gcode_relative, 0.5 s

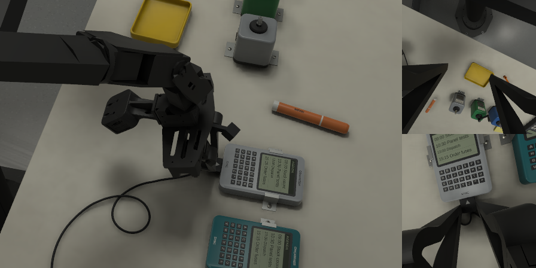R 512 -164 800, 34 -1 -94, -9 -100 -3, 23. L 343 56 973, -3 -2 -100, -4 100 -2, 66. Camera 458 -576 1448, 5 57 -82, 99 4 9

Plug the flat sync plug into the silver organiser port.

T1 G91 G1 X0.0 Y0.0 Z0.0 A0.0 B0.0 C0.0 S41.8
